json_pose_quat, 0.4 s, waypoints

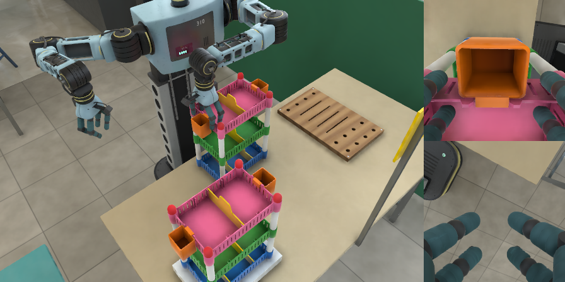R 234 -448 325, 0 1 -100, 55 -84 0, 23, tips 19 -20 131, 19 20 131, -19 20 131, -19 -20 131. L 379 -114 309, -1 -2 -100, -99 -14 1, 81, tips 18 48 131, 19 -49 131, -19 -46 131, -19 46 131. Base. Camera 1152 -543 1144, -59 34 -74, 54 84 -5
{"right": {"position": [0.234, -0.448, 0.325], "rotation": [0.003, -0.958, -0.287, -0.001], "gripper": 0.023, "thumb": [0.019, -0.020, 0.131], "index": [0.019, 0.020, 0.131], "middle": [-0.019, 0.020, 0.131], "ring": [-0.019, -0.020, 0.131]}, "left": {"position": [0.379, -0.114, 0.309], "rotation": [0.008, 0.754, -0.657, 0.003], "gripper": 0.081, "thumb": [0.018, 0.048, 0.131], "index": [0.019, -0.049, 0.131], "middle": [-0.019, -0.046, 0.131], "ring": [-0.019, 0.046, 0.131]}, "base": [0.000, 0.000, 0.000]}

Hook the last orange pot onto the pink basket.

{"right": {"rotation": [0.002, -0.958, -0.287, -0.001], "gripper": 0.024}, "left": {"position": [0.379, -0.115, 0.329], "rotation": [0.001, 0.751, -0.660, 0.000], "middle": [-0.019, -0.047, 0.131], "ring": [-0.019, 0.047, 0.132]}}
